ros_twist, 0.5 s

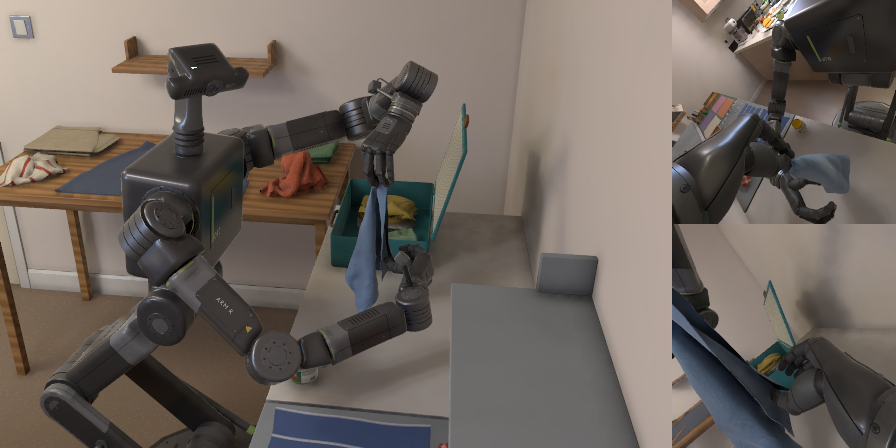R 459 111 161, -68 71 -17, 68 71 20, 30, tips 15 24 124, 21 69 125, 4 69 125, -13 70 122, -27 71 109. L 414 80 358, 0 0 -100, 52 86 0, 0, tips 11 -43 124, 21 -47 125, 9 -54 127, -13 -47 121, -28 -49 109. Base. Camera 644 -1337 951, -20 88 -44, 98 22 0

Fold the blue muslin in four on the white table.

right_twist: {linear: {x: -0.001, y: 0.001, z: -0.001}, angular: {x: 0.00, y: 0.00, z: 0.00}}
right_gripper: {position: 0.030}
right_thumb: {thumb_x: 0.000, thumb_y: 0.000, thumb_z: 0.000}
right_index: {index_x: 0.000, index_y: 0.000, index_z: 0.000}
right_middle: {middle_x: 0.000, middle_y: 0.000, middle_z: 0.000}
right_ring: {ring_x: 0.000, ring_y: 0.000, ring_z: 0.000}
right_little: {little_x: 0.000, little_y: 0.000, little_z: 0.000}
left_twist: {linear: {x: 0.000, y: 0.000, z: 0.000}, angular: {x: 0.00, y: 0.00, z: 0.00}}
left_gripper: {position: 0.000}
left_thumb: {thumb_x: 0.000, thumb_y: 0.000, thumb_z: 0.000}
left_index: {index_x: 0.000, index_y: 0.000, index_z: 0.000}
left_middle: {middle_x: 0.000, middle_y: 0.000, middle_z: 0.000}
left_ring: {ring_x: 0.000, ring_y: 0.000, ring_z: 0.000}
left_little: {little_x: 0.000, little_y: 0.000, little_z: 0.000}
cmd_vel: {linear: {x: 0.000, y: 0.000}, angular: {z: 0.000}}
